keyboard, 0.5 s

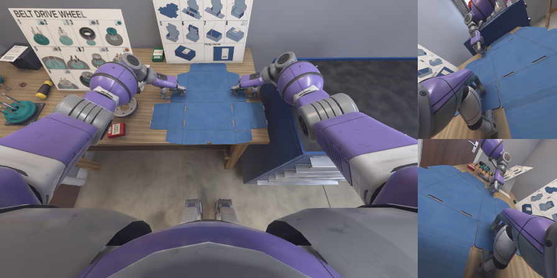R 160 537 469, -13 99 3, -97 -13 19, 29, tips 15 17 106, 16 78 107, 6 44 74, -10 40 66. L -162 537 466, 13 99 3, -97 13 -22, 29, tips 16 -17 106, 16 -78 108, 6 -43 74, -10 -40 66. Base. Head 0 66. Camera 536, 0 91 41, 100 0 0

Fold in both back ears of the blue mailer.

R> a8 r10 w1 i1 j2 z2 thumb 1 -1 1 L> d9 r10 w2 i1 l2 z2 thumb -1 1 1
